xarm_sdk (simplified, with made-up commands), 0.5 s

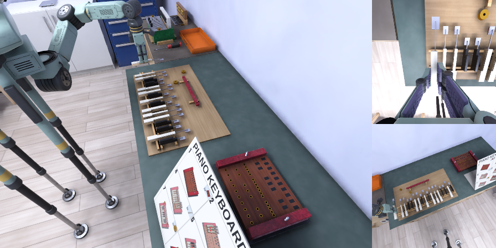R 664 -30 115, 0 0 -100, -36 -93 0, 13. Base. Camera 263 -979 641, 39 56 -73, 79 -61 -4
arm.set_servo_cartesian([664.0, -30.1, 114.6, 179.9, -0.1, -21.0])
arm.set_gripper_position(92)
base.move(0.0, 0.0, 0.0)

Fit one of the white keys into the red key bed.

arm.set_servo_cartesian([664.0, -30.3, 114.6, 179.9, -0.1, -21.0])
arm.set_gripper_position(2)
base.move(4.3, -37.3, -2.3)
